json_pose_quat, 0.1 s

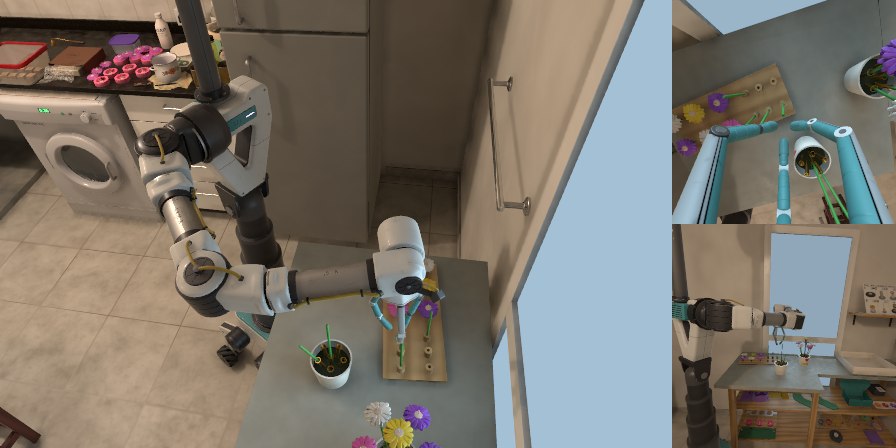R 623 -94 194, 4 -1 -100, -28 -96 0, 22, tips 0 -17 199, 15 9 199, -15 8 199. Base. Camera 907 -568 1127, -47 50 -73, 76 65 -5
{"arm": {"position": [0.623, -0.094, 0.194], "rotation": [0.002, 0.990, -0.142, 0.019], "gripper": 0.022, "thumb": [0.000, -0.017, 0.199], "index": [0.015, 0.009, 0.199], "middle": [-0.015, 0.008, 0.199]}, "base": [0.000, 0.000, 0.000]}

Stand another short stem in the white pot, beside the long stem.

{"arm": {"position": [0.629, -0.089, 0.179], "rotation": [0.000, 0.989, -0.145, 0.026], "thumb": [0.000, -0.018, 0.199], "index": [0.014, 0.009, 0.200]}}
